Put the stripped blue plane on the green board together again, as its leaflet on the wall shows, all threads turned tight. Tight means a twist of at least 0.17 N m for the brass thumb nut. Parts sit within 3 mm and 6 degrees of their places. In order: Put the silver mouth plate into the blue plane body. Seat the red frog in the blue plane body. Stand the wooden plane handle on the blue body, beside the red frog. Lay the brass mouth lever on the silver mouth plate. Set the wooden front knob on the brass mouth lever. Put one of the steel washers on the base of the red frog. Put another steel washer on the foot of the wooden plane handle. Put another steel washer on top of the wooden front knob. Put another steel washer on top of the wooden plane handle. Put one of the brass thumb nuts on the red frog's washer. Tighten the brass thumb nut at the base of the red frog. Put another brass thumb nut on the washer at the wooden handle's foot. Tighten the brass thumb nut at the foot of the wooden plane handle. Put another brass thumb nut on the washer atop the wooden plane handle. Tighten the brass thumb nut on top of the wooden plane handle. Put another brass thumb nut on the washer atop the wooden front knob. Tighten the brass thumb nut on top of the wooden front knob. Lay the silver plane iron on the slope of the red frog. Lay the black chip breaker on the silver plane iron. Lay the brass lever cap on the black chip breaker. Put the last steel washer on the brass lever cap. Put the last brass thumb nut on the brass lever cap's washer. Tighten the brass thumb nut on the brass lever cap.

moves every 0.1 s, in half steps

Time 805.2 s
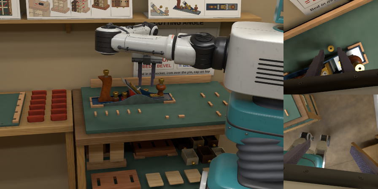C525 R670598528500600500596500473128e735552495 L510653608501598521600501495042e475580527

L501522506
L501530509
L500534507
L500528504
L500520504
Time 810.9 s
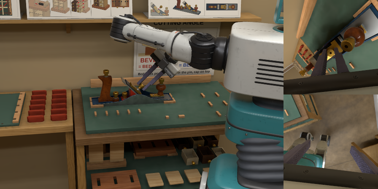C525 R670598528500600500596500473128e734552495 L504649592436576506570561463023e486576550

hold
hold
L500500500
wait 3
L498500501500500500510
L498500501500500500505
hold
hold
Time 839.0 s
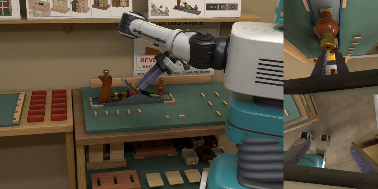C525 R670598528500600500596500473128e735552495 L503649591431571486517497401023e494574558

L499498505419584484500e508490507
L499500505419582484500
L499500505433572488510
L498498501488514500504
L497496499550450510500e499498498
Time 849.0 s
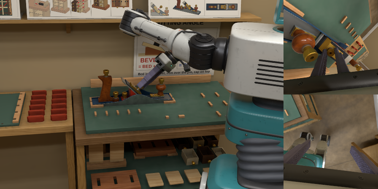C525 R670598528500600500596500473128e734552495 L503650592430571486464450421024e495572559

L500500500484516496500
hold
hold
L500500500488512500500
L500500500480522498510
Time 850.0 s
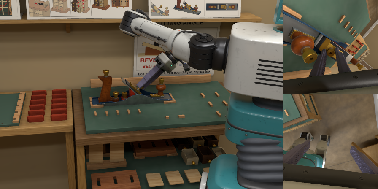C525 R670598528500600500596500473128e734552495 L503650592430570486468452418028e495573559

L500500500543456507500
L499500498557442511500
L500500500573426513500e500502500
L500500500581418516500
L501500502581418516500
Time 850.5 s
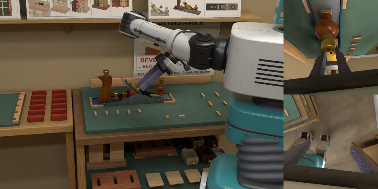C525 R670598528500600500596500473128e734552495 L503650592431571487531513406028e494574559

L500500500581418516500
L499500498570428513484
L500500500514484504500
L500500500456544491500e504488502
L500500500430572487500
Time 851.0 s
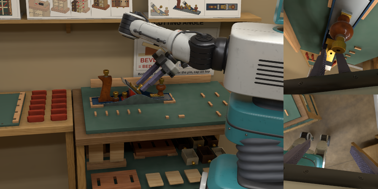C525 R670598528500600500596500473128e734552495 L503650591431571486543525413024e494575559

L500498500426576485500
L501498502425576486500
L501500502425576486500
L501500502425578486500
L500500500429572486500e504488502
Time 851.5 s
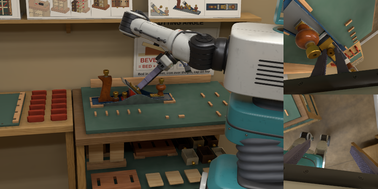C525 R670598528500600500596500473128e734552495 L503650592430571486474457413024e494574559

L500500500456544491500
L500500500485516497500
hold
hold
L500500500487512498500
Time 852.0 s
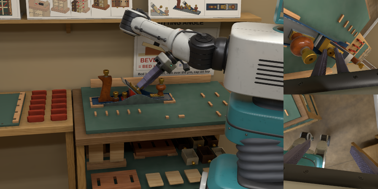C525 R670598528500600500596500473128e734552495 L503650592430570486461447425023e495572559

L500500500479522496500
L500500500485516497500
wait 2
L502500499499500498510
L502500499499500498506
hold
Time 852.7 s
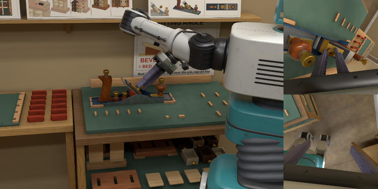C525 R670598528500600500596500473128e734552495 L503650592431571486453441434023e495572559

hold
hold
hold
L500498500
L508490502501500502500
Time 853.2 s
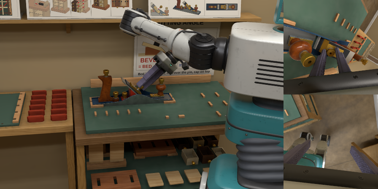C525 R670598528500600500596500473128e734552495 L503649592431571486453441434029e495572559

L515480503
L518474492501500497500
L521468476500500493532
L527454454501500490500
L534442439503500489500e479474471
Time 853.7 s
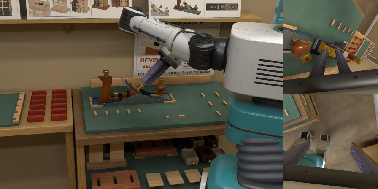C525 R670598528500600500596500473128e734552495 L509641586434574487450444433029e493570557

L536438431503498489500e482452469
L537436428500498488500e486446469
L540438429500498488500e489448469
L541442430501498486500e491458468
L546464443501498478500e485480470
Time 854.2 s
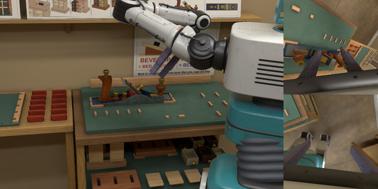C525 R670598528500600500596500473128e734552495 L520624567443582490444453432061e489557548

L550490462503498473500e484500477
L548522491502498476500
L545546513501500481500
L539542515499500487500
L533526504502500492500
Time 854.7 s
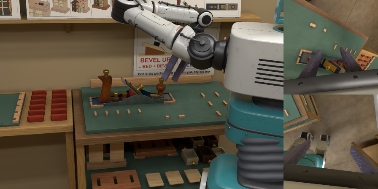C525 R670598528500600500596500473128e734552495 L532629565460591492436466431061e488558547

L519512501
L506504499501500497500
L500500500
hold
hold
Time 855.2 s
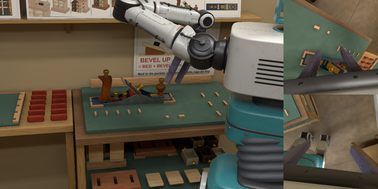C525 R670598528500600500596500473128e734552495 L535631565462592493436468430061e489558548

hold
hold
hold
hold
hold
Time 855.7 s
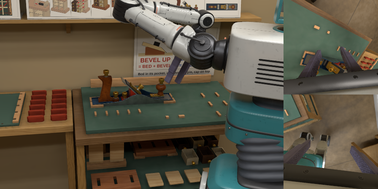C525 R670598528500600500596500473128e734552495 L535631565462592493436468430061e489558548

hold
hold
hold
hold
hold
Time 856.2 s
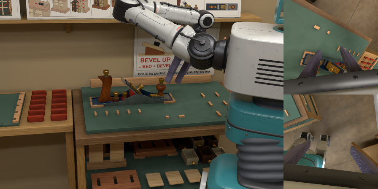C525 R670598528500600500596500473128e734552495 L535631565462592493436468430061e489558548

done
